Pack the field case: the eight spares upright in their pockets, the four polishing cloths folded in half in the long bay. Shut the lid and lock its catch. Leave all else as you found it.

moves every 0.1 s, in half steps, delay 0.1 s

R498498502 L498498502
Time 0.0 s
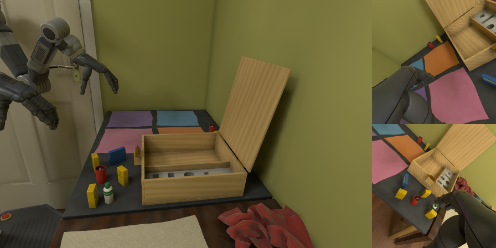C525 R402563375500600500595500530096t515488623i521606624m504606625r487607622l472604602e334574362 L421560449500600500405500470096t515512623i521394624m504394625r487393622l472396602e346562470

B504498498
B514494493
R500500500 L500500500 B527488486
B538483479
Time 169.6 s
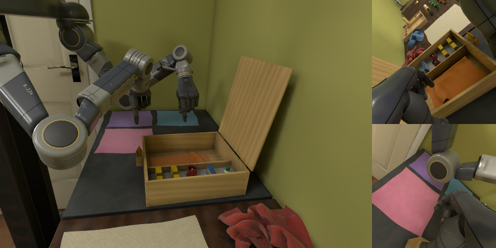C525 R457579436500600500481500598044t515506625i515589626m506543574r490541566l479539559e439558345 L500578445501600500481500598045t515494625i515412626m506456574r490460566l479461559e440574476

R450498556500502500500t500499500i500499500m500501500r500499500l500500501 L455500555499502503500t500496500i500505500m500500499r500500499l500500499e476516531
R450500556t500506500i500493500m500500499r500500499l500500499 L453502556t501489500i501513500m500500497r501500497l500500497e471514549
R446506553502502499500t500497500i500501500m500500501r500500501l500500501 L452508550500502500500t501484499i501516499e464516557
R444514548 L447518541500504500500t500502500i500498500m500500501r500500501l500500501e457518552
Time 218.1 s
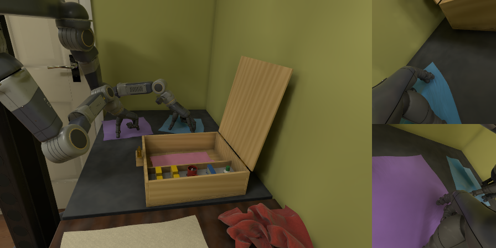C525 R438618479501600500566500575068t512491622i515606623m506543574r490540566l479539560e420580381 L501617491502600500402502520096t516512622i524394624m507394626r490459566l479461559e400582510

hold
Lt500499500
Ri500499500 Lt500501499
Ri500498500 Lt499503498m500498499
Ri500497500 L497502495t499502500
Ri500496501 Lt499500501
Ri500495501
Ri500494502 Lt500499501
Ri500493502
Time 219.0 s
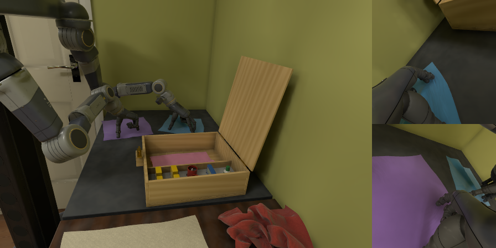C525 R438617479501600500566500575067t512491622i515603624m506543574r490540566l479539560e420580381 L501617491502600500402502520096t515513622i524394624m506393625r490459566l479461559e400582510

Ri500493502
Ri501492502 Lt500498500
Lm501499501
Ri501494502 Lt501498501
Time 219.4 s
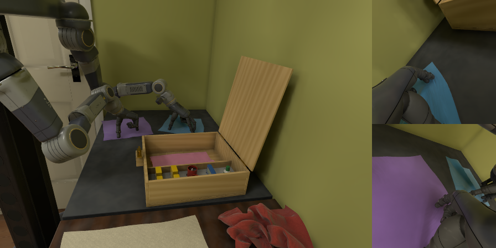C525 R438617479501600500566499575064t511491622i515598625m506543574r490540566l479539560e420580381 L501617491502600500402502520096t515513623i524394624m506393625r490459566l479461559e400582510

Rt500501500 Lt501499501
Ri500495501 Lt501500500
hold
Rt504497501i500497501 Lt500501500
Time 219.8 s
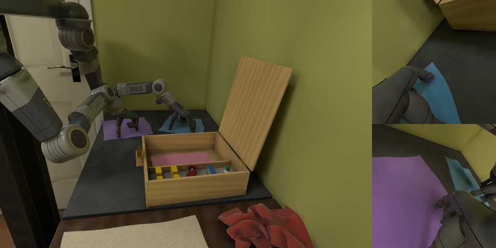C525 R438617479501600501566499575062t511492622i516596626m506543574r490540566l479539560e420580381 L501617491502600500402502520096t515511623i524394624m506394626r490459566l479461559e400582510

R496502497t504507502i500493501 Lt500493501i500504501m501503499
R496494497t504517502i500490500e510494502 L501492497499506503500t499485501i500512501m500512499
R502486499t502515501i500493499 L502480499499510503500i500512501m500512500
R508474503498496501500t501512500i500495498 L505472502501516502500i500512500m500513500
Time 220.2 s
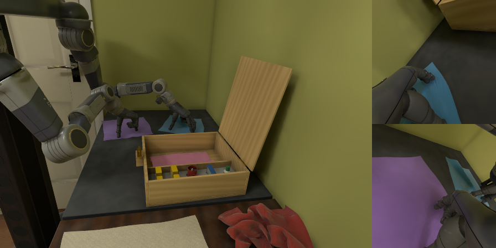C525 R438617479501600501566499575055t514497624i516591627m506543574r490540566l479539560e421580381 L501617491501600500402501522094t515507623i524399625m507397625r490459566l479461559e401581511

R514468506498494501500t500510500i499494499 L508472503501524502500t500494501i500511500m500512501
R523478510500492500500t500511500i499490500 L511480503501528502500t500494499i500511500m500512500
R534492514500490500500t500511500i500488500 L513492502500530500500t500499498i500511500m500512500
R540496515500490500500t500509500i500488500 L514498502500532500500t500493499i500511500m500512500
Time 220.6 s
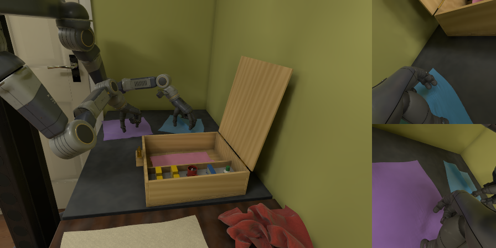C525 R442612481500600500563500578034t515513625i515582626m506543574r490540566l479539560e425577383 L503612492500600501407500538065t515494625i524415626m506414626r490459566l479461559e406576518

R538498516500490500500t500509500i500487500 L514498502500532500500t500491500i500512500m500512500
R537498514502488499500t500509500i500494500 L513496500500532500500t500490500i500505500m500505500
R537498514502488499500t500503500i500495500 L513498502502532499500t500489500i500506500m500506500
R539498514500490500500t500504500 L513498502502530499500t500498500i500501500m500501500
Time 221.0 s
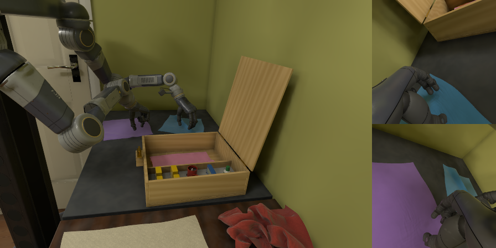C525 R450611484500600500556500583016t515524625i515568626m506543574r490540566l479539560e430573385 L507611492500600501419499559043t515485625i524428626m506427626r490459566l479461559e413571523

R538498516501490502500t500503499i500493499r500500499 L514498502500530500500t500496499i500506499m500505499r500500499l500500499
R538498516502490499500t501511497i502488497m500500497r500500497l500500498 L514498502500532500500t500497500i500501500m500501500l500499500
R537498514502488499500t500501500i500500499m499500500r499500500l501500500 L513498502500532500500t500495500m500501500e541470510
R537498514500488500500m500500501r500500501l500500501 L512498501501532502500t500497500i500501500m500501500
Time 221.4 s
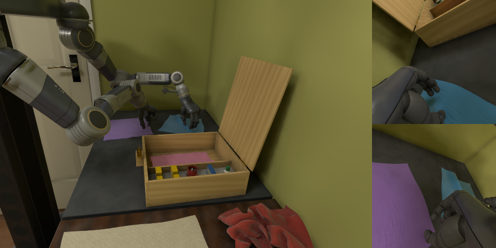C525 R459611488500600500549500587007t515529624i516561625m506543574r490540565l479539559e434569388 L511611493500600501436499577033t515480624i524432625m506431625r490460566l479461559e420566525

R537498514500490500500l500500501 L514496502500532500500t501492499i500504499m500504499r500500498l500500499
R535498515502490499500i499503501 L514498502500532500500t500499500i500499500m500499500r500500501l500501500
R537496514502490499500 L513498502502530499500i500498500m500499500r500500501
R538496516500490500500 L513498502502530499500l500500501
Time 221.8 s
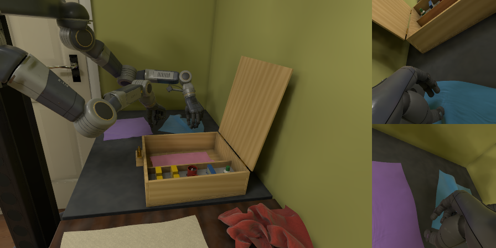C525 R468611492500600500541500591011t515528625i515565625m506544575r490540566l479539560e437564392 L514611494500600501456499590025t515473624i524433625m506433625r490460565l479461559e429560525

R538498516500488500500 L513496502500532500500
R537498514502488499500 L513498500500532500500
R536500513502490499500 L513500500503530501500
R532506513500490500500 L512502501503530501500
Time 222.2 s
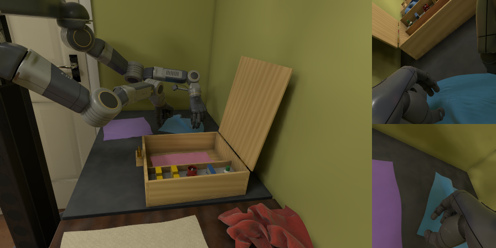C525 R477611496500600500533500594011t515528625i515565625m506543575r490540566l479539560e440558399 L517611495500600502479498598030t515476624i524431625m506431625r490459566l479461560e439555522

R526514511500490500500 L510508502500528500500
R514518504 L504516500500520500500
R502518499501498497500 L499520498500510500500
R496510497 L497512499
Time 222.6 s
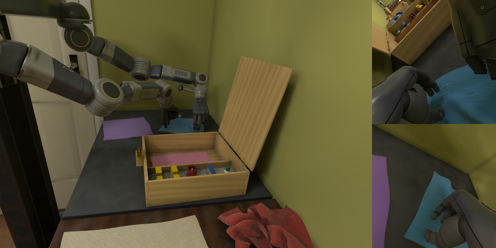C525 R483614498499600500527500596011t515528625i515565625m506543575r490540566l479539560e439553406 L520614495500600502499498600030t515476624i524431625m506431625r490459566l479461560e449549515

hold
hold
hold
hold
R496502497 L496502497
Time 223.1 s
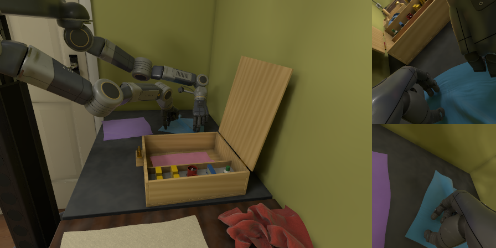C525 R483616498500600500527500596011t515528625i515565625m506543575r490540566l479539560e439554406 L520615495500600502500498600030t515476624i524431625m506431625r490459566l479461560e450549514

R497506499 L496504497
R497508499 L496506497
R498506501 L496506497
Rt500501500
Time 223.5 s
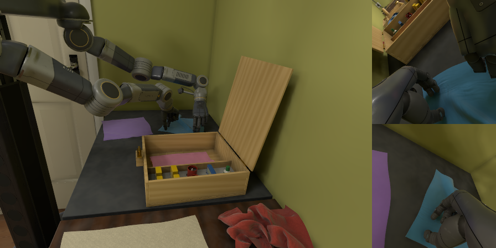C525 R483617499500600500527500596012t515527625i515565625m506543575r490540566l479539560e438553407 L520617495500600502500498600030t515476624i524431625m506431625r490459566l479461560e450549513

L497502499
R496504497 Lm500499501
Rt500503499 Li500499501
Lm500498501
L497502499
R497504490500496500500t501503500 L498502496
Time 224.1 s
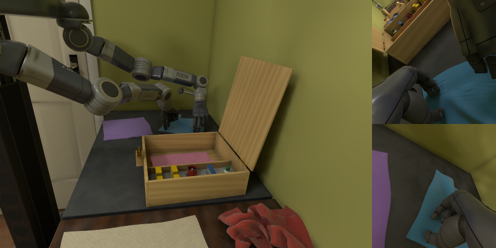C525 R483617499500600500527500596012t515527624i515565625m506543575r490540566l479539560e438553408 L520617495500600502500498600030t515476624i524431625m506431625r490459566l479461560e450549513

R496504484500494500500 L500502491502498499500
R498504474500494500500 L501502484502496499500
R498504465500492500500 L503502480502496499500i500497501
R497504461500490500500i500498500e511512465 L504502478500496500500i501495501m500497501
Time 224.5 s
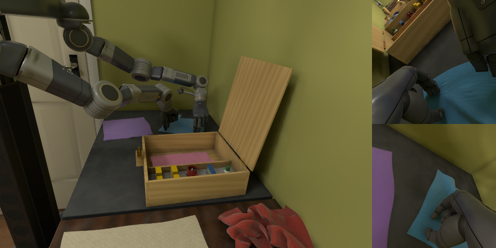C525 R483617496501600500522500597008t516532624i515567626m506544575r490540566l479539560e439555405 L520617494500600502498498600028t515476624i523434625m506432625r490459566l479461560e449550513

R497504461499490503500t499497501 L503502476500494500500
R497504461498490501500t499496501 L503502476500494500500i501493501
R496504462498490501500t499495501i501497499 L501502477500496500500
R496504462498490501500i500497499 L501502477500496500500i500493501m500497501
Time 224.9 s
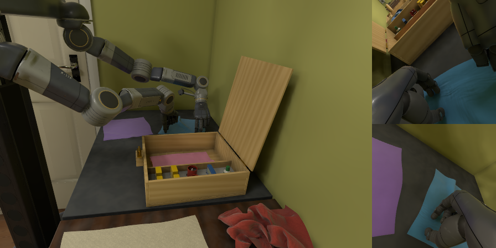C525 R482617489501600501515499599008t515532624i515567626m506543575r490540566l479539560e441558397 L522617490500600502495498600029t515476624i524433625m506431625r490459566l479461560e449551513

R497504463498490501500t499494501i500497499 L501502477502494499500i500493501
R497504463500490500500t499493501 L501502477502494499500i500493501m501496501
R498504462500490500500 L501502477500496500500i500493501e501498497
R500504462498490501500t500492501i500501500 L501502477500496500500
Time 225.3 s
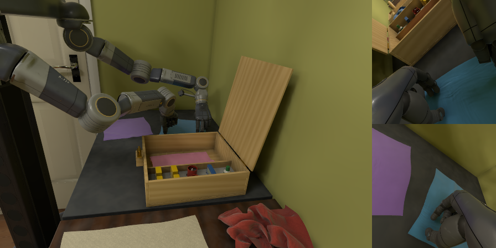C525 R482617482501600501508499600007t515532624i515564625m506543575r490540566l479539560e441560391 L522617485500600502491498600030t515476624i524432625m507431625r490459566l479461560e449552512

R498504462498490501500t500492501 L502502478500496500500i501493501m500497501
R498504462500490500500t500492501 L502504478500496500500
R500504462500492500500t501492501 L501502477
R501504463498492501500 L503502476502496499500
